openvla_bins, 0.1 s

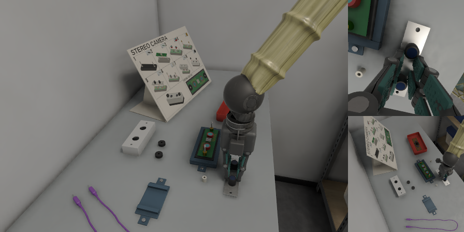R 164 147 630, 5 84 54, 95 12 -28, 18. Camera 498, -5 -84 -54

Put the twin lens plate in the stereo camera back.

123 115 132 128 128 128 29
